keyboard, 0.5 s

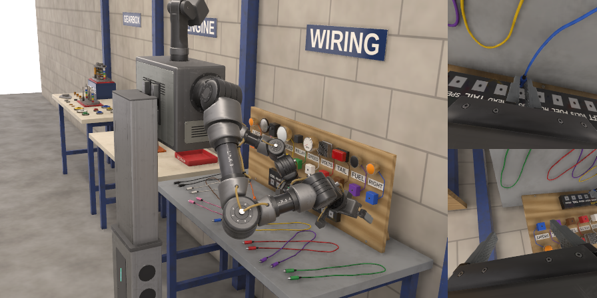R 433 633 1504, 58 57 58, -71 0 71, 110. L 352 801 2005, 41 88 23, -48 -1 88, 12. Base. Camera 865, 1 27 96, 100 -3 0

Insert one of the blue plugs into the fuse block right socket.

L> d4 r2 w5 x11
